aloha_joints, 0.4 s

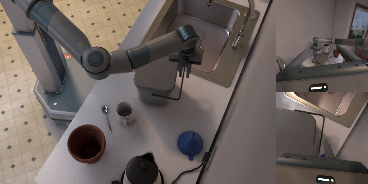R joints 76 42 -70 73 -105 92 -57, 735 -369 182, 7 1 -100, 99 -8 7, 19. L joints 45 24 -8 126 -87 72 1, 538 54 515, 21 -98 -7, -96 -22 18, 128. Torso joints 883. Camera 644 -1118 1390, -7 47 -88, 99 12 -2
[0.784, 0.421, -0.132, 2.192, -1.521, 1.256, 0.017, 1.00, 1.318, 0.729, -1.226, 1.271, -1.830, 1.613, -0.995, 0.15, 0.883]

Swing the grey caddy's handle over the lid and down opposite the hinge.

[0.783, 0.421, -0.131, 2.192, -1.521, 1.256, 0.017, 1.00, 1.260, 0.716, -1.239, 1.233, -1.848, 1.546, -1.017, 0.15, 0.883]
